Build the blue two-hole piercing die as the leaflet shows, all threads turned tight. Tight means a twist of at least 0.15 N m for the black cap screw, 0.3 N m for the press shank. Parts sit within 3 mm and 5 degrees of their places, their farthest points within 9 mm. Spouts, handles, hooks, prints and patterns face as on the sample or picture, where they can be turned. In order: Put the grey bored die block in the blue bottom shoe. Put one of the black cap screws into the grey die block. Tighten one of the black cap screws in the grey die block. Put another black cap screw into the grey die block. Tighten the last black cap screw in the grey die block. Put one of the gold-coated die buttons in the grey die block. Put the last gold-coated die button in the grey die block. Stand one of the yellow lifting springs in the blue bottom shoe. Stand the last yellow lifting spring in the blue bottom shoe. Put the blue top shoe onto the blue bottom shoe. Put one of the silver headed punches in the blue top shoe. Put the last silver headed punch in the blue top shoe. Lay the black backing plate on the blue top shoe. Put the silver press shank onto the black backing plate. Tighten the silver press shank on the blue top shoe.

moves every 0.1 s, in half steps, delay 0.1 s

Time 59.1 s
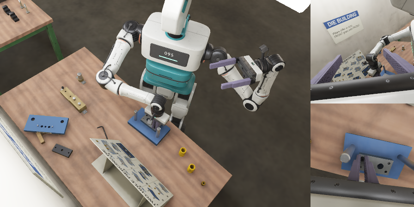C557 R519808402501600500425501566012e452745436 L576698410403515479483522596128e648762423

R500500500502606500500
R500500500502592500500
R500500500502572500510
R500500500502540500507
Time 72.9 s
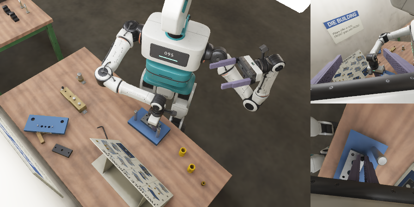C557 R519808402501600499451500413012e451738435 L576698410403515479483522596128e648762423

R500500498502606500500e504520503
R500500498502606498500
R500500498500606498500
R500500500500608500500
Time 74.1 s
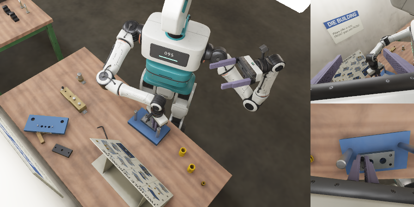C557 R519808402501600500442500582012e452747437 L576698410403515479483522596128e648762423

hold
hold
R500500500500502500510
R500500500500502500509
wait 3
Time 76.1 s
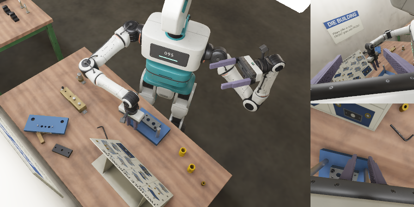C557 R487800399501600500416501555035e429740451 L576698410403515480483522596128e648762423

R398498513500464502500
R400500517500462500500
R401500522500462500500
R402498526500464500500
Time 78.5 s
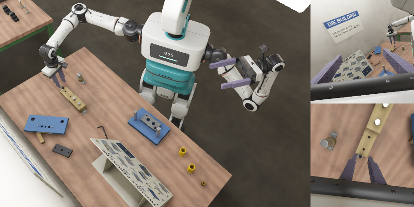C557 R378799466500600500451500413035e409723534 L576698410403515480483522596128e648762423

hold
hold
hold
R502514498
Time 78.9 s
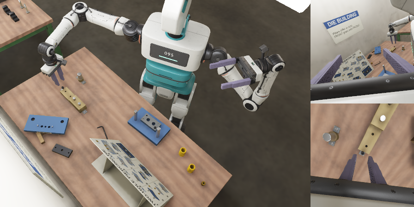C557 R375799469500600500456500410035e410722535 L576698410403515479483522596128e648762423

R502530498
R502548498
R501558496
R500550498
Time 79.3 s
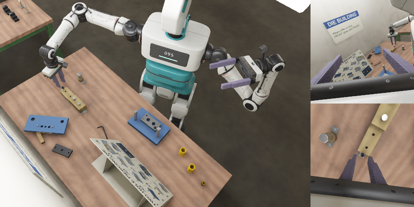C557 R376805469500600500456500410035e409723534 L576698410403515479483522596128e648762423

R500530500
R500514502
hold
hold
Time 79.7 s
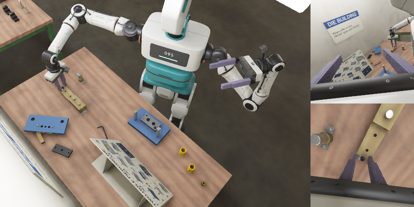C557 R376812468500600500456500410035e409724532 L576698410403515479483522596128e648762423

hold
R500500500500500500465
hold
hold
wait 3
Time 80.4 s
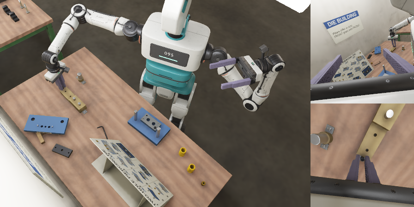C557 R376813468500600500456500410012e409724532 L576698410403515479483522596128e648762423

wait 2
R500492500
R500478500
R502460498500498500500
R507448497500496500500e502500511
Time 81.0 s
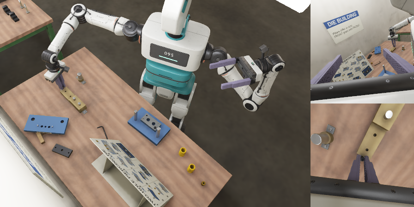C557 R376810468500600500456500410012e409724533 L576698410403515479483522596128e648762423

R519444493500488500500e502502511
R539452488500474500500e502502511
R550460482500466500500
R554466481500464500500
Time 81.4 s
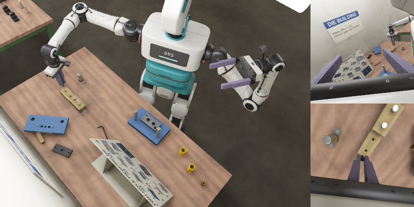C557 R380799467500600500466500406012e410723535 L576697410403515480483522596128e648762423

R554470481500464498500
R554470481500464498500
R554470481500462498500
R556472481500462498500
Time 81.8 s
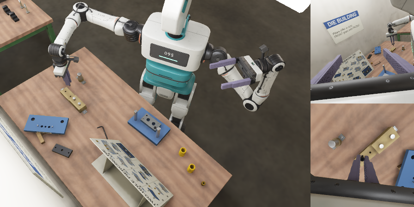C557 R392792463500600500493500400012e410723536 L576698410403515479483522596128e648762423

R556474481500464500500
R556476479500464500500
R558478480500464498500
R558480480500464498500
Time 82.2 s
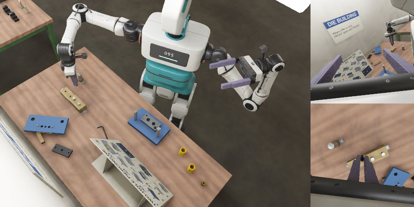C557 R404786458500600500522500402012e409724533 L576698410403515479483522596128e648762423

R558482480500464500500
R558484480500462500500
R558486480500462498500
R561488478500464498500
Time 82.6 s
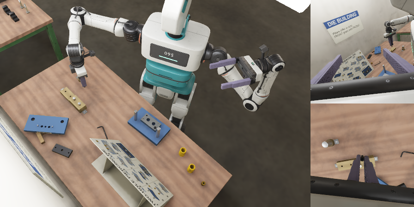C557 R417782454500600500548500412012e407725527 L576698410403515479483522596128e648762423

R561490478500464500500
R560492480500464500500
R560494480500464498500
R560496480500464498500
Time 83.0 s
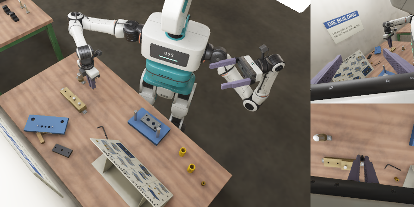C557 R431780449500600500571500429012e405726518 L576698410403515479483522596128e648762423

R561498478500464500500
R563500478500464500500e498500441 Le500502500
R563500478500464498500
R561500478500464498500
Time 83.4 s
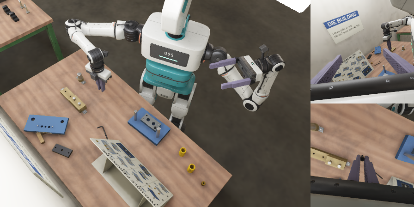C557 R444779444500600500587501452012e404727505 L576698410403515479483522596128e648762423

R560504480500464500500
R560504480498464500500
R561504478498462498500
R561506478500462498500
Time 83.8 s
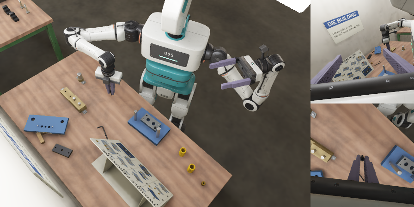C557 R457780439500600500597500478012e405729491 L576698410403515479483522596128e648762423

R560508480500464500500
R560508480500464500500
R561510478500464500500
R561512478500464498500
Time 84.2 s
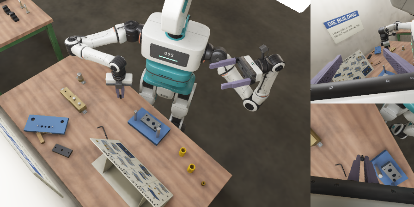C557 R471781435500600500600500506012e410731475 L576698410403515479483522596128e648762423

R560512480498464498500e534502443
R560512480498464500500e534486445
R560512480498464500500e535480447
R559514478500464498500e539492450
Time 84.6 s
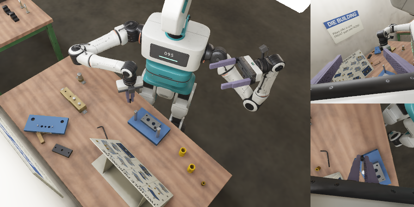C557 R484784430500600500594500534012e418731461 L576698410403515479483522596128e649762423

R559516478500464498500
R558518480498464500500
R558516482498464500500
R556516481500466500500
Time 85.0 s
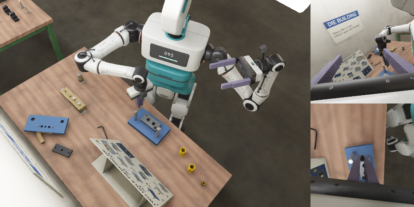C557 R497787425500600500581500558012e428730450 L576698410403515479483522596128e649762423

R545520483500472498500
R526524490498484498500
R511520496498492500500
hold
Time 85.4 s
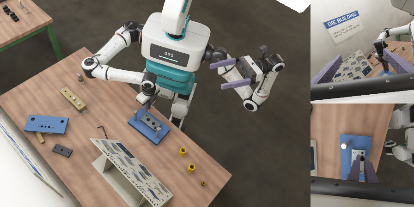C557 R507792422500600500568500574012e435733443 L576698410403515479483522596128e649762423

R500502500
hold
hold
hold
R500510500
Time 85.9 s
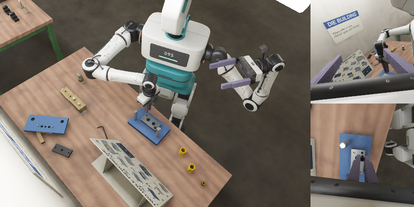C557 R507793422500600500567500575012e436733443 L576698410403515479483522596128e648762423

R500524500
R500532500
R498534498
R498530500498500502500
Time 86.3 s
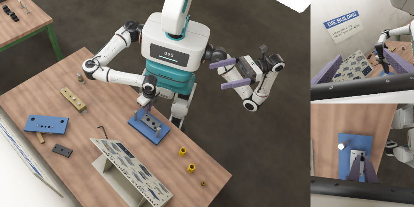C557 R507796422500600500567500575012e436736444 L576698410403515479483522596128e648762423

R500526500
R502524500
R500522500
R500520500
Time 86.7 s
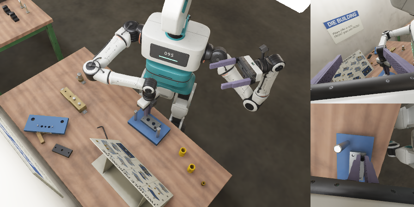C557 R507804422499600499567501575012e436739444 L576698410403515479483522596128e648762423

R500518500
R500512500
hold
hold
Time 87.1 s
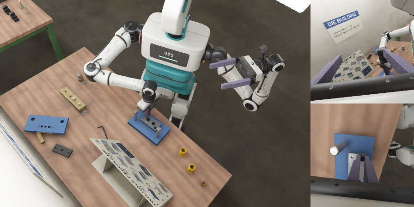C557 R507807422499600499567501575012e436741444 L576698410403515479483522596128e648762423

hold
hold
R500500500500528500500
R500500500500560500500
R500500500500584500500
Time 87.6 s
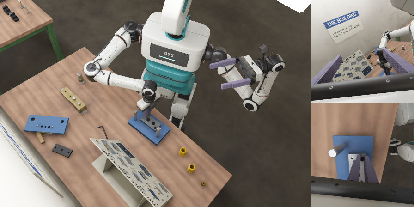C557 R507807422499600499577501564012e436741444 L576698410403515479483522596128e648762423

R500500500498598500500
R500500500498606500500
R500500500498608500500
R500500500498606500500
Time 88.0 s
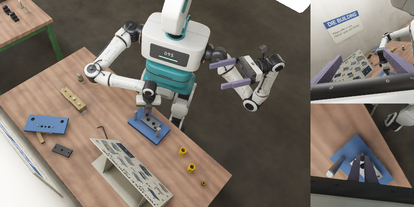C557 R507807422499600499600501494012e436744445 L576698410403515479483522596128e648762423

R500500500498606500500
R500500500498608498500
R502500500498608498500
R502500500496608499500
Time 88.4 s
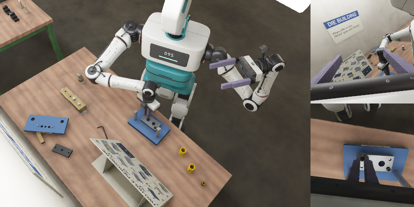C557 R507807422499600500564501424012e437748446 L576698410403515479483522596128e648762423

R502500500496606499500e502502500
R502500500498606498500
R502500500498608498500
R502500500496608499500e500494498
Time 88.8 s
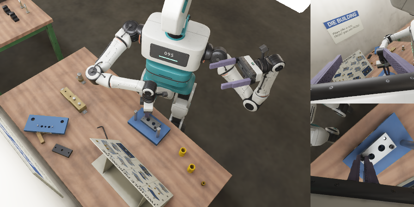C557 R507808422499600500489500401012e437750446 L576698410403515479483522596128e648762423

R502500498496608499500
R502500498498608498500e500504502
R502500498498606498500e500496500
R502500498496606499500e498490498
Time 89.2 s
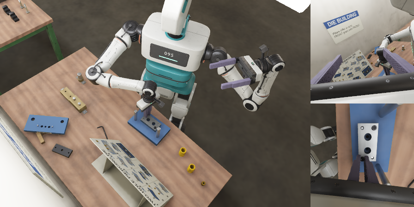C557 R507808422499600500420499440012e438750446 L576698410403515479483522596128e648762423

R502500498496608499500
R502500498498608500500e502510502
R502500498498608500500e500494498
R500500498498608500500
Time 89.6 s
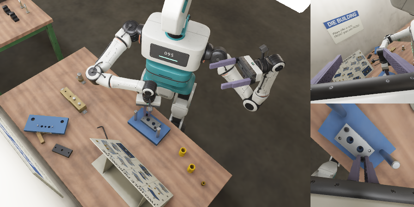C557 R507808422499600500402499517012e438750446 L576697410403515479483522596128e648762423

R500500498498608500500
R500500498496608499500e498496500
R500500498496604499500
R500500498498590500500e500502500
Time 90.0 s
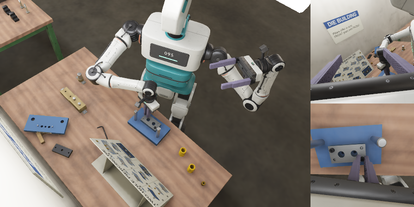C557 R507808422499600499445500584012e438750446 L576698410403515479483522596128e648762423

R500500498498572500510
R500500498498540500507
hold
R500500500500502500500
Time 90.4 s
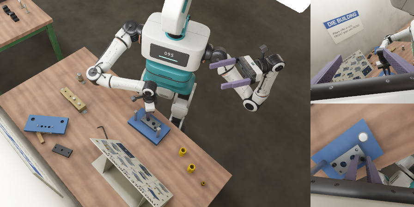C557 R507808422499600499485500599022e438751447 L576698410403515480483522596128e648762423

R500500500500496500500
R500500500500470500500
R500500500500442500500
R498500502500416500500
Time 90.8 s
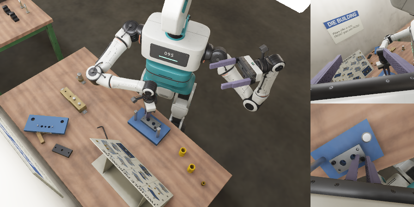C557 R507808422499600499476500597019e438751446 L576698410403515479483522596128e648762423

R500500502502400500500
R500500500502392500500
R500500498500390500500
R498500500500390500500
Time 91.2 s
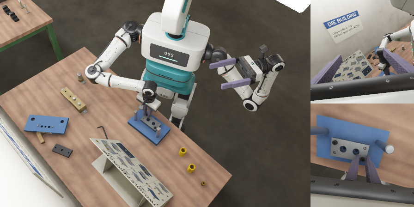C557 R507808422499600500418500558019e437747446 L576698410403515479483522596128e648762423

R500500502502390500500
R500500500502390500500
R502500498502390500500
R500500500500392500500
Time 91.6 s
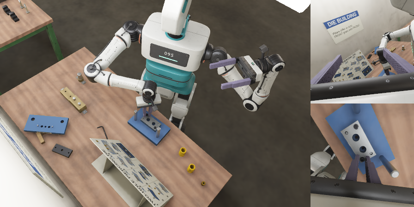C557 R507808422499600500405499468019e436743445 L576698410403515479483522596128e648762423

R500500502500392500500
R500500500502390500500
R500498500502390500500
R500500500502390500500
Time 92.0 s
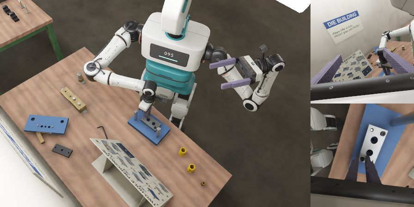C557 R507808422499600499459499409019e436740444 L576698410403515479483522596128e648762423

R500500500502390500500e496478497
R500500500500390500500
R500500500500390500500
R498500500502392500500
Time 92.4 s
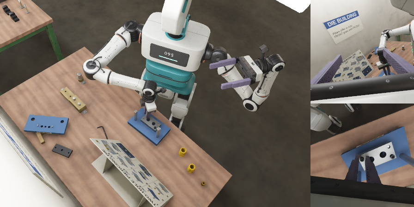C557 R507808422499600499541499409019e436736443 L576698410403515479483522596128e648762423

R500500500502392500500
R500500500502390500500
R500500500502390500500
R500500500500390500500
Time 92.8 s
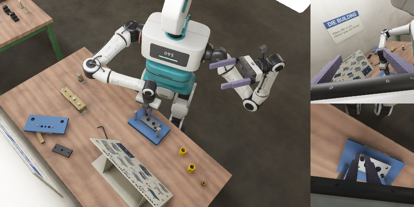C557 R507808422499600500595501468019e436733443 L576698410403515479483522596128e648762423

R500500500500390500500
R500498500500390502500
R500500500502394502500
R500500500502408500500
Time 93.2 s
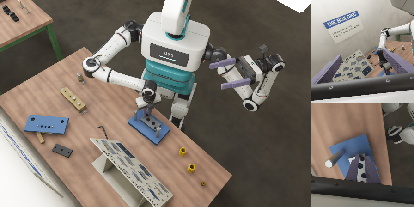C557 R507807422499600499587501549019e436731443 L576698410403515479483522596128e648762423

R500500500500428500500
R500500500500460500500
R500500500500486500500
hold
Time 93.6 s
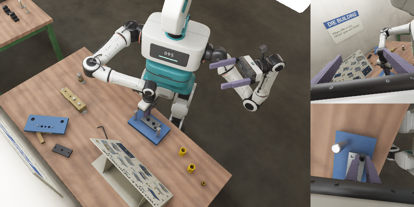C557 R507808422499600499558501581019e436730443 L576698410403515479483522596128e648762423

R500500500500500500481
hold
hold
hold
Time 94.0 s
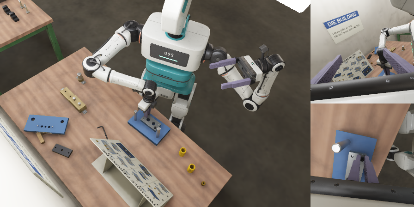C557 R507808422499600499558501582012e436730443 L576698410403515479483522596128e648762423

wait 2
R500500498500530500500
R500500498500560500500
R500500498498584500500
R500500500498600500500e500500500
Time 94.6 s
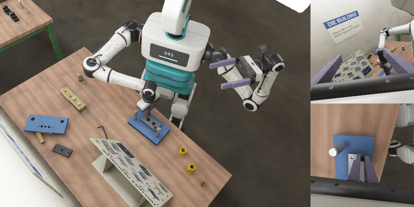C557 R507808422499600500574501567012e436731443 L576698410403515479483522596128e648762423

R500500500498608500500
R500500500498610500500
R500500500498610500500
R500500498498608500500
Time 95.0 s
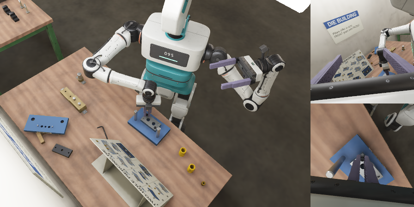C557 R507808422499600500600501494012e436732443 L576698410403515480483522596128e649762423

R500500498498608500500
R500500498498610500500
R500500500498610500500
R500500500498610500500
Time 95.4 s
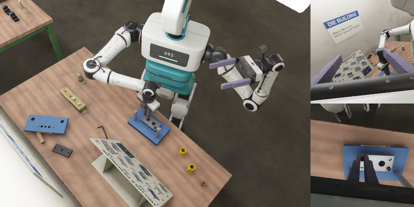C557 R507808422499600500563501422012e436735443 L576698410403515479483522596128e649762423

R500500498498608500500
R500500498496608499500
R500500498496610501500
R500500498498610502500
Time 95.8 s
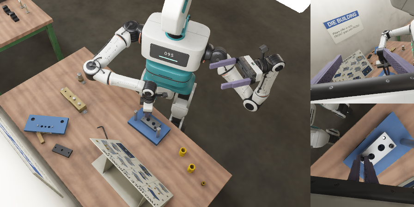C557 R507808422499600500485500401012e436738444 L576698410403515479483522596128e649762423

R500500498498608500500
R500500498496608499500
R500500498496610501500
R500500498498610502500
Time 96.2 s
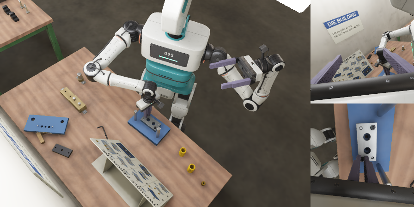C557 R507808422500600500417500444012e436741445 L576698410403515479483522596128e649762423

R500500498498610502500
R500500498498608502500
R500500498498608502500
R500500498498610502500
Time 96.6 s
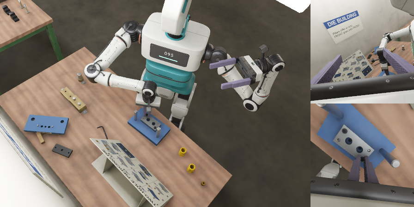C557 R507808422499600500403499523012e436745445 L576698410403515479483522596128e649762423

R500500498498610502500
R500500498498606500500
R500500498498592500500
R500500500498572502510
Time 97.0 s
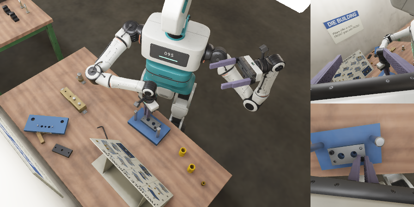C557 R507808422499600500451500587012e437750446 L576698410403515479483522596128e649762423

R500500500498540500508
R500500500498512500500
hold
hold
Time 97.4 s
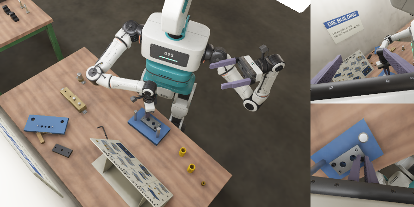C557 R507808422499600500483500599012e438752447 L576698410403515479483522596128e649762423

R500500500500500500500
R500500500500496500500
R500500500500472500500
R500500500500442500500
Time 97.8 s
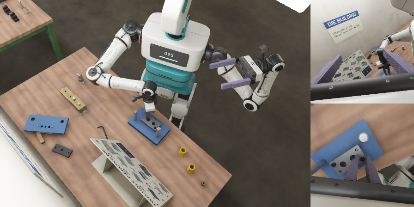C557 R507808422499600499482501598020e438752447 L576698410403515479483522596128e649762423

R500500500502416500500
R500500500502398500500
R500500500500392500500e495472495
R500500500500392500500
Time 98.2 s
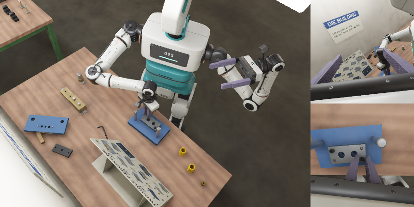C557 R507808422499600500430500572020e437748446 L576698410403515479483522596128e649762423

R500500500502390500500
R500500500502390500500
R500500500500390500500
R500500500500390500500
